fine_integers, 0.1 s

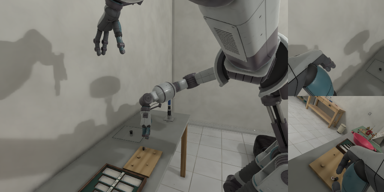R 556 187 86, -3 4 -100, -50 87 5, 12, tips 24 35 133, 26 81 135, 9 54 93. L 544 426 638, 0 0 -100, -100 0 0, 119, tips 21 14 152, 30 -130 154, 6 -130 154. Camera -7 860 622, 63 -73 -28, -77 -64 -5
55607,18741,8570,8073,-30184,-738,1183,2408,3541,13311,2589,8102,13530,872,5426,9251,54373,42551,63770,-22208,22207,16,11900,2137,1351,15194,2992,-12958,15360,576,-13010,15449

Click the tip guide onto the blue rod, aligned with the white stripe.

56232,20946,6554,8253,-30208,-703,1215,2413,3510,13319,2587,8091,13533,872,5424,9259,54368,42544,63766,-22213,22220,-17,11900,2137,1351,15194,2992,-12958,15360,576,-13009,15449
